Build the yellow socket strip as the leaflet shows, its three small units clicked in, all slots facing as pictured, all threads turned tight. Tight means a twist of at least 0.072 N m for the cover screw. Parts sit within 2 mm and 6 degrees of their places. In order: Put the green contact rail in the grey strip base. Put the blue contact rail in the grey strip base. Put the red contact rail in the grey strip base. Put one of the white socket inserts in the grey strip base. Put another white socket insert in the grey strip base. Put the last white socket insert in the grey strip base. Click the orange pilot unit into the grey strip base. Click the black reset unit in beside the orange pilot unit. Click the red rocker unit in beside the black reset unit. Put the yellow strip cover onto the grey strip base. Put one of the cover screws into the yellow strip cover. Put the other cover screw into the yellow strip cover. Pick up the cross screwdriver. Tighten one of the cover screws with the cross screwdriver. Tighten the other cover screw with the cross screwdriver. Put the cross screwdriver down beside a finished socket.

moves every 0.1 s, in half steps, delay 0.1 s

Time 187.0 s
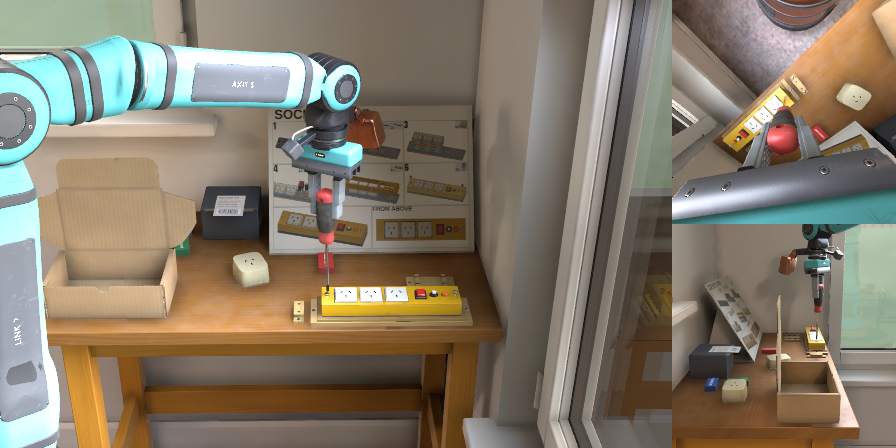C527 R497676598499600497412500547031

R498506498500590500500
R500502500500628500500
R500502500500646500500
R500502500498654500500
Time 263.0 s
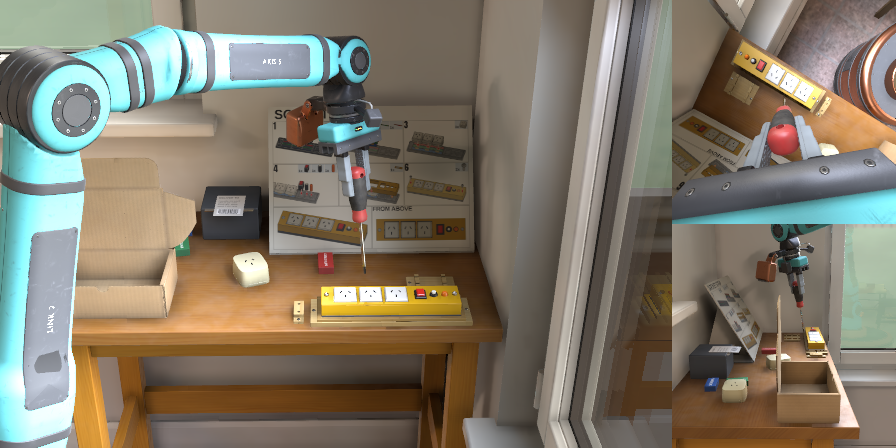C527 R508675616513597480427496432031

R355530529482528494500
R353528521478528495500
R354530517474526494500
R353532513470528496500
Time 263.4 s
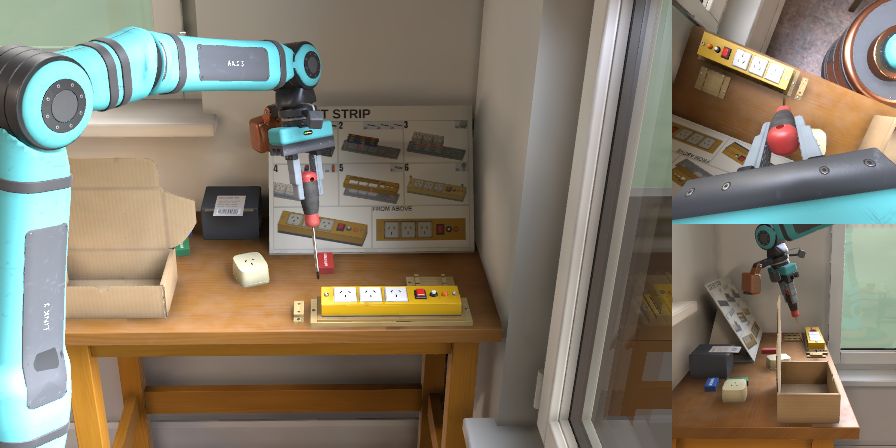C527 R483680622512594468416492446031

R353536511469530497500
R358540514469538497500
R365546518470544496500
R386544522474544496500
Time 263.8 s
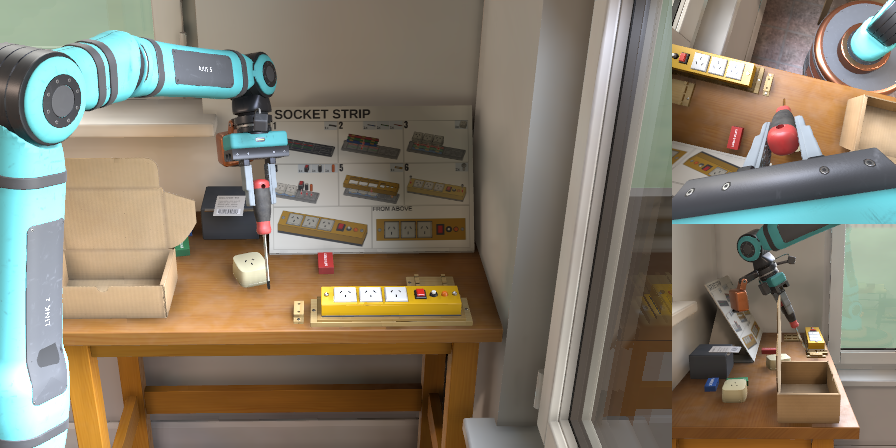C527 R462686624508587452409487462031

R410540520479540497500
R438530514485532497500
R459524511491522498500
R477520507
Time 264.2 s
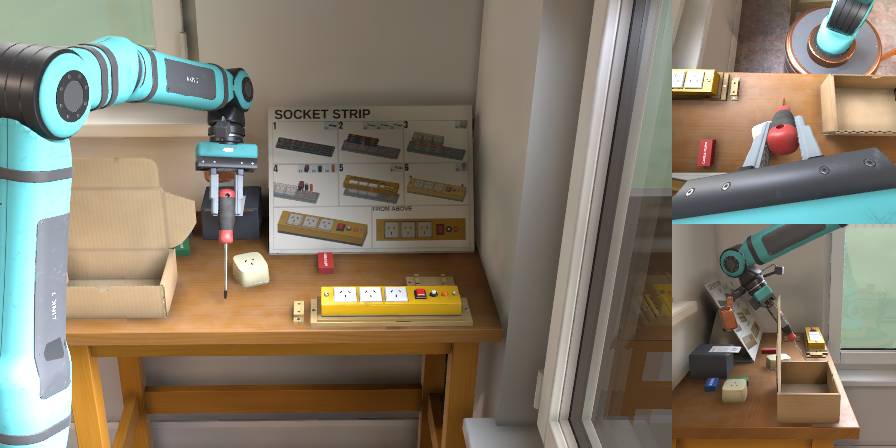C527 R449692627500582443403486481031

R488520509502506500500
R492526520512504499500
R495534534523504501500
R493548551535504502500
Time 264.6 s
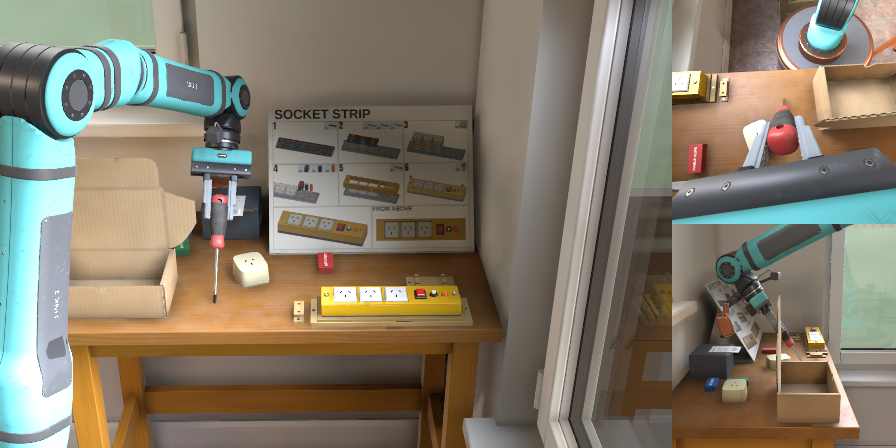C527 R446695629497581442402487486031

R494564563550504503500
R492574563558504503500
R492578563558504503500
R491582559558504503500
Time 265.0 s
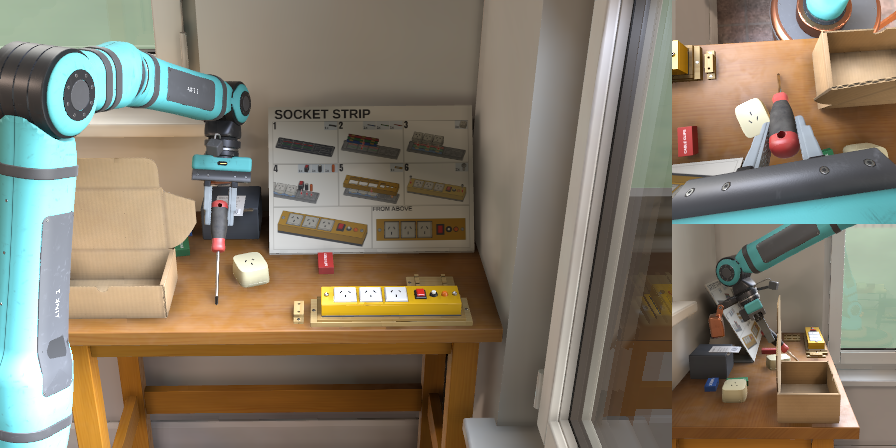C527 R445703637495590457402488486032

R492586553560504503500
R492582545558504501500
R493576534554504502500
R496562526544502502500
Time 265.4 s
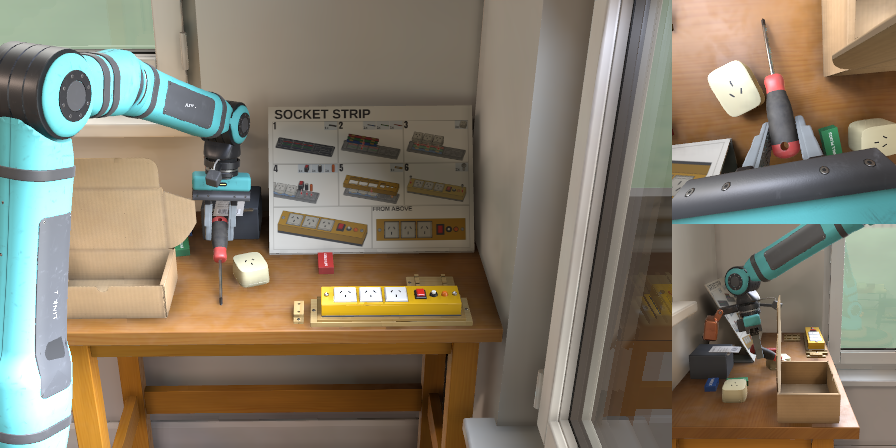C527 R443716646493598483402490485032

R498548517533502501500
R498536511525502501500
R499526506518500500500
R498516502515500501500
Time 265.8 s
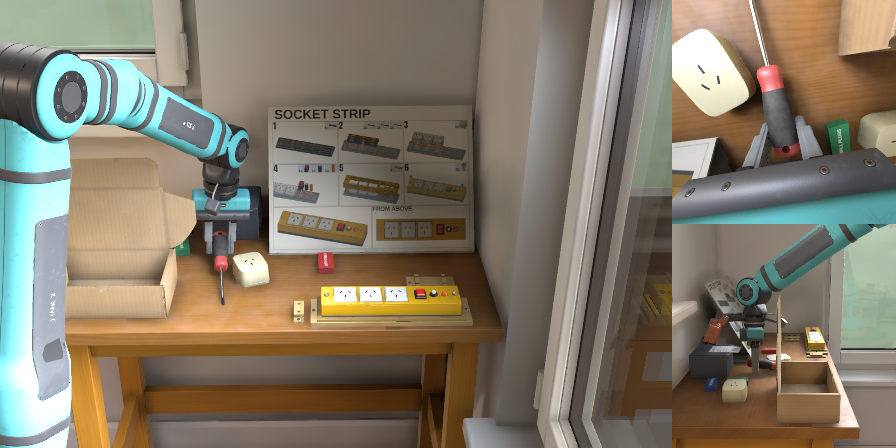C527 R443724649492600502401493485032

hold
R500502500
hold
hold
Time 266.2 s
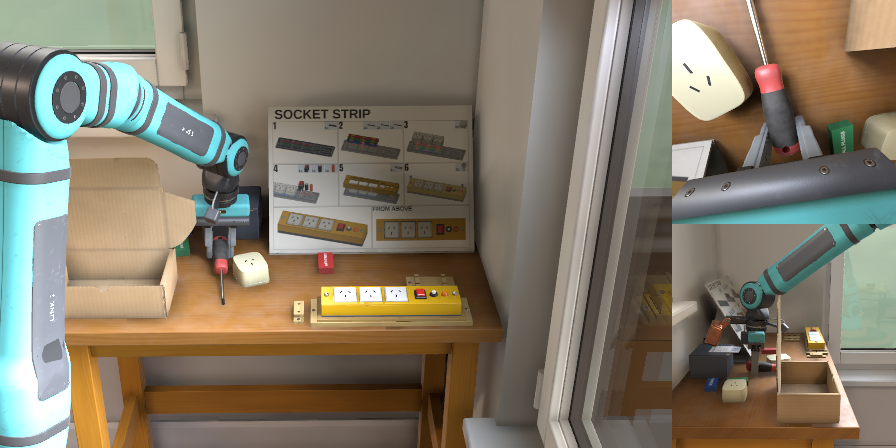C527 R442726650492600506401493485032

hold
R500498498504504501500
R498498498504510501500
R498498498504514501500
R498500500502516500500
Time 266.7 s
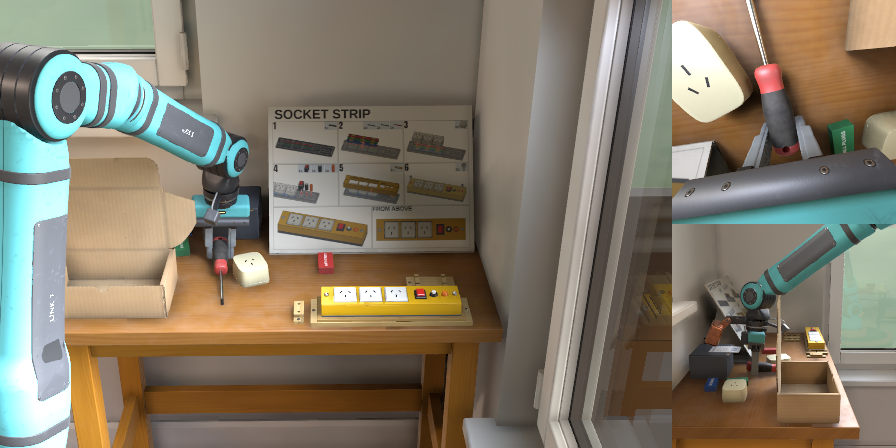C527 R442726650492599507401493488032

R498500500502512500500
R500500500502508500511
hold
R500498498
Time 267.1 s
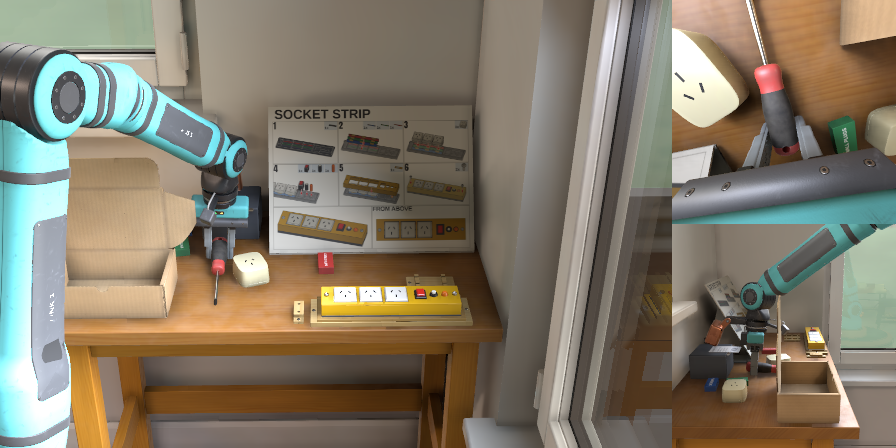C527 R442727650493599507400493493032

hold
hold
hold
hold
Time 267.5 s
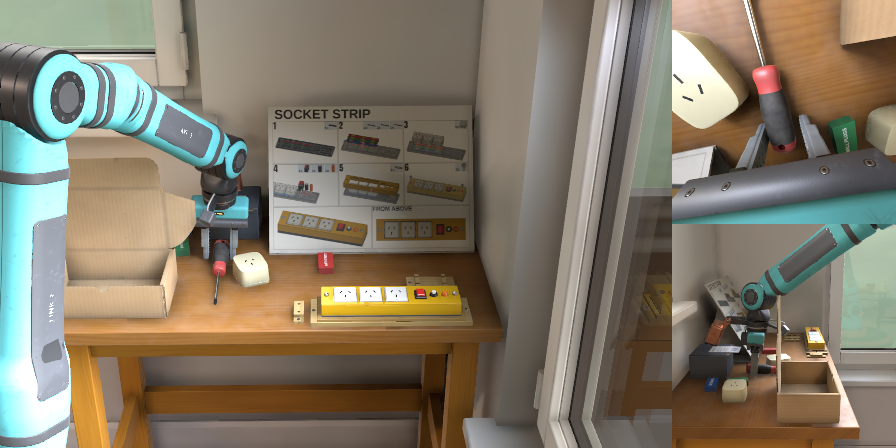C527 R442727650493599508400493494043

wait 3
R502498498
hold
hold
R503486497
R503474497
R505462497
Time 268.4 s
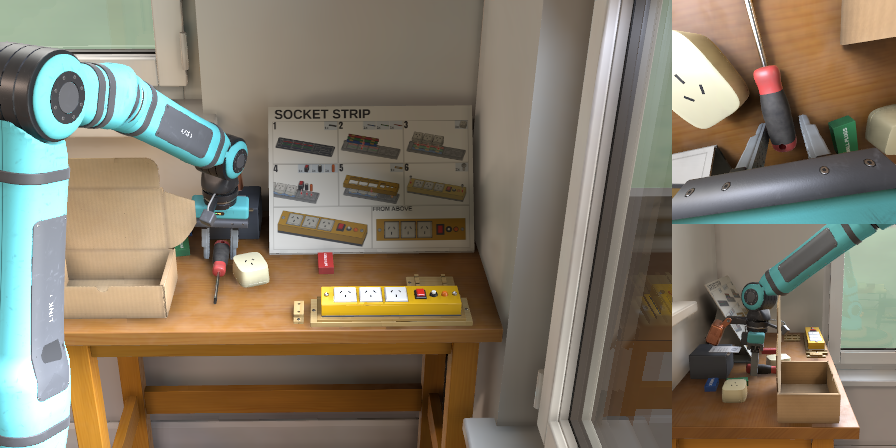C527 R443726650493599508400493494043

R505454497
R505442497504498499500
R507430494508494500500
R514406491518492500500
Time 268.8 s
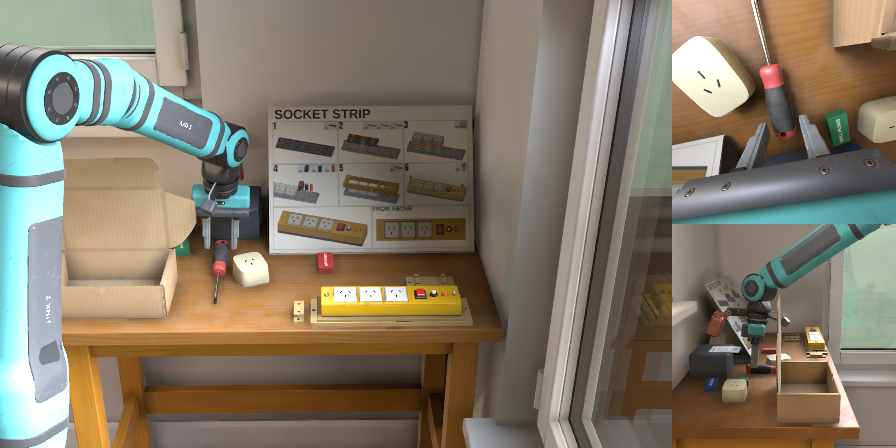C527 R443720649493599509400494493043

R527386484531494499500
R538376471539498499500
R547376454543502500500
R554388432541506499500
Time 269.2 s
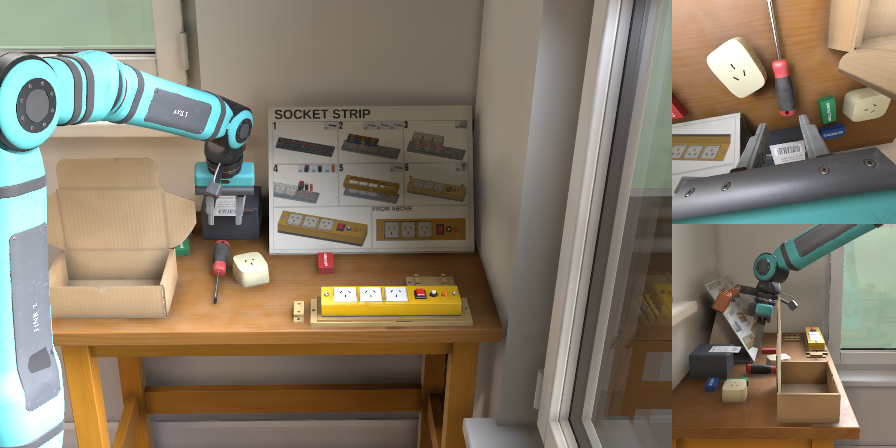C527 R447704647493597523401495490043

R559400415538506497500
R558412405534508496500
R555424406530508495500
R544438420524508497500
